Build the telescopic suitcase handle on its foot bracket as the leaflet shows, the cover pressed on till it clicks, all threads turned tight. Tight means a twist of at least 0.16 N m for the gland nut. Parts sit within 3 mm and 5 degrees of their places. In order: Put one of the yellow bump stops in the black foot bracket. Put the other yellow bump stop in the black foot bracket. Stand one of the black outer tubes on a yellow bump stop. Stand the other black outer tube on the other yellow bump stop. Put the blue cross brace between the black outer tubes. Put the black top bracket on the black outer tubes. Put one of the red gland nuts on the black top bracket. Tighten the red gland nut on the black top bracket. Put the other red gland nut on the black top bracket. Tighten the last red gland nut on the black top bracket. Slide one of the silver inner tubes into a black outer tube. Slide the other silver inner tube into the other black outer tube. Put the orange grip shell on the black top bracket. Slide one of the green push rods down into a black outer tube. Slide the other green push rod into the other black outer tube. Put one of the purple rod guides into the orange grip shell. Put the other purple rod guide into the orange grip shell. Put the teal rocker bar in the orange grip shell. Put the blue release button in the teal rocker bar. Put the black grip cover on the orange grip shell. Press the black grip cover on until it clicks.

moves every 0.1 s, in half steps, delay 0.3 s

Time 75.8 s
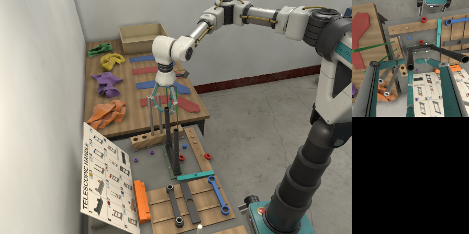C540 R488669462499600500460500408034t500477699i520512699m480512700e555584524

R545462469500512500500
R574504451500520500500
R590534440502526499500
R597544435500528500500
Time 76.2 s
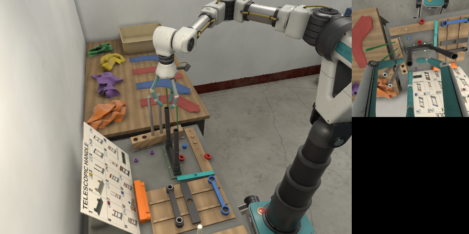C540 R489659460499600500459500409040t500473699i523513700m477513700e555580525

R596548431499528498500e497520497
R593548430499526498500
R588548427499526498500
R581548422500528500500
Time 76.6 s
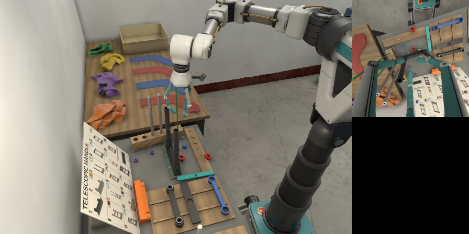C540 R505665450499600501445500417040t500473699i523513700m477513700e556582525

R573548415500528500500
R567546411500528500500
R560546406499526498500
R553548401499528498500e461538429
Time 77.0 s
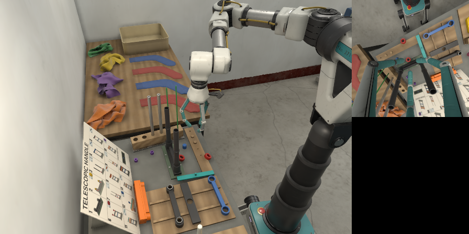C540 R520674437499600501431500427040t500473699i523513700m477513700e553587522

R547548396499528498500
R540548393498528501500
R537548393498526501500
R537550396498526501500
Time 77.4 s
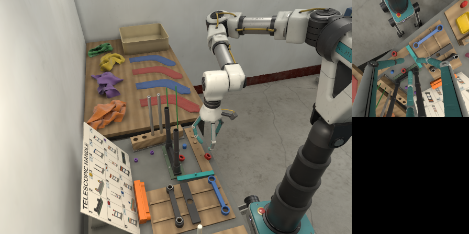C540 R530683419500600501420501440040t500473699i523513700m477513700e545595509

R533560410498526501500
R525574429500528500500
R516590456500528500500e509560457
R510600477498526501500e517560476
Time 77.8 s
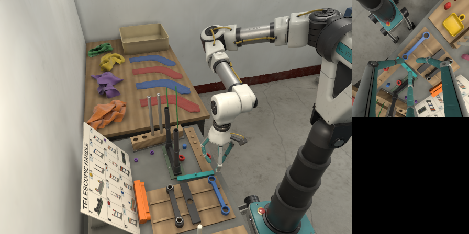C540 R537692400500600501411500455040t500473699i523513700m477513700e539604492

R507592492498520501500
R503576497498516501500
R502552499
R502532499
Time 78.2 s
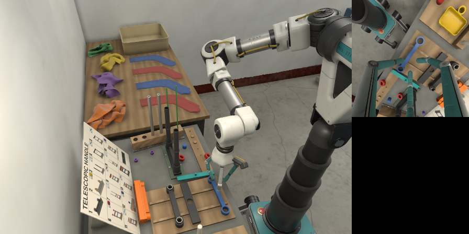C540 R539709393500600501405501470040t500473699i523513700m477513700e539615481

R502518499
R502510499
hold
hold
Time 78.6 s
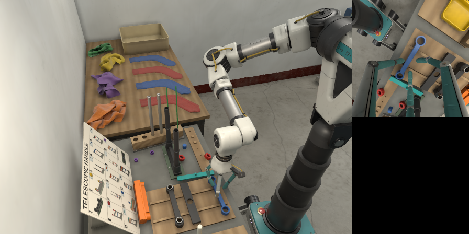C540 R539718392500600501403500475040t500473699i523513700m477513700e542622480

hold
R502508499
R503520500
R504532499
R502538499498502501500
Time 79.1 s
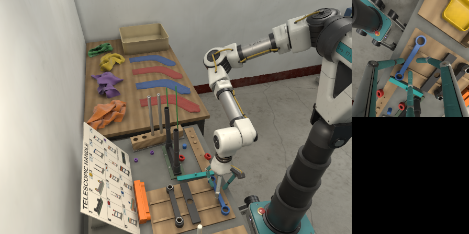C540 R539720392500600501403500475040t500473699i523513700m477513700e543622480

R502536499
R502530499
R502516499e500502497
R502506499500498500500
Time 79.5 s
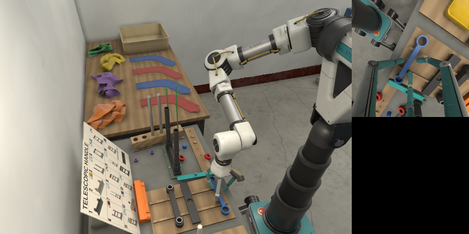C540 R539725393500600500403500476040t500473699i523513700m477513700e544625480

hold
Rt500503500i497499500m503499500
Rt500508500i493496500m508496500
Rt500512500i490494500m510494500
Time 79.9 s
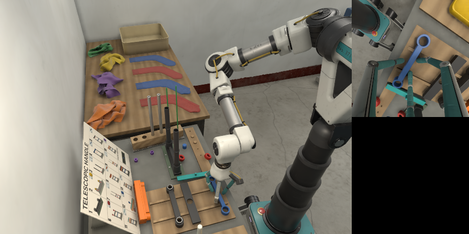C540 R539729393500600500403500476040t500473699i523513700m477513700e544627479

Rt500504499i495497499m505497499
Rt500501500i499499500m501499500
Rt500502499i498499499m502499499
Rt500507499i493496498m507496498
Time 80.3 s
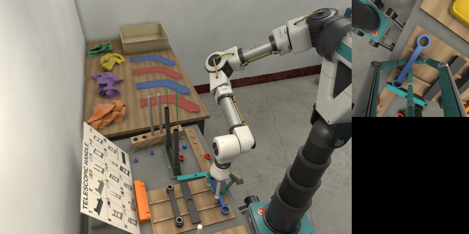C540 R539729393500600500403500475024t500482700i516509700m484509700e544626479

Rt500511497i488493496m512493496
Rt500512496i487491495m513491495
Rt500512496i491491496m509491496
Ri494491497m505491497
Ri496491498
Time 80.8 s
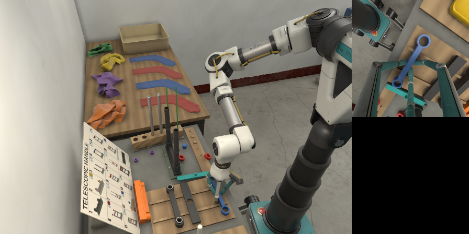C540 R539729393500600500403500475016t500483699i510508698m489508698e544626479

Rm504490498
Ri497490497
R503494497
R503480497
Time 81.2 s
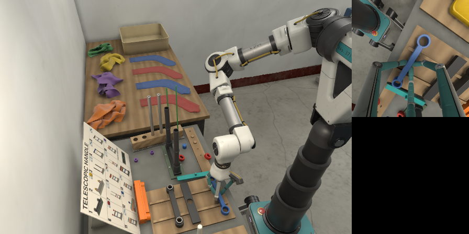C540 R539729393500600500403500475013t500483699i508507698m492507698e544626479

R502460499i492493497m508493496
R500432500
R499410506
R492400525e483444539
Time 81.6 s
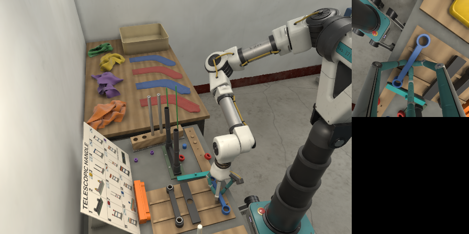C540 R539728393500600500403500475013t500483699i508507698m492507698e544626479

R484402547e488438558
R475410568e497436577
R471418582e508438586
R468422588
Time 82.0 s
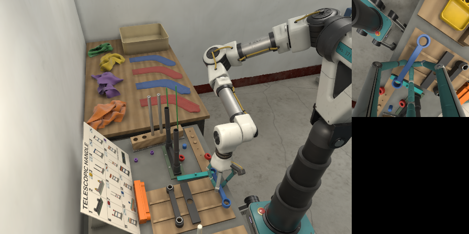C540 R539714394500600500403500475011t500483699i506507698m494507697e542619483

R465422587
R461422583
R456422576
R451422570
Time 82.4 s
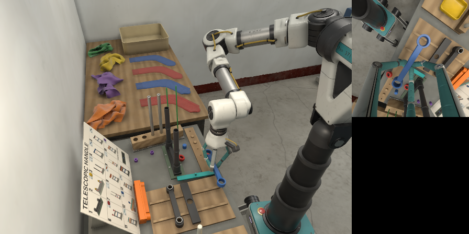C540 R533699408499600499403499475011t500483699i506507698m494507697e543608498

R445422565
R438422560e518444542
R430422554
R424420546
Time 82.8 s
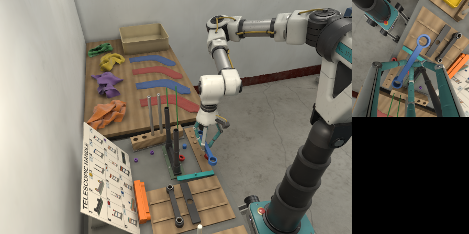C540 R525685423500600499403500475011t500483699i506507698m494507697e547598511

R420420541
R416420539
R415424538
R419432534
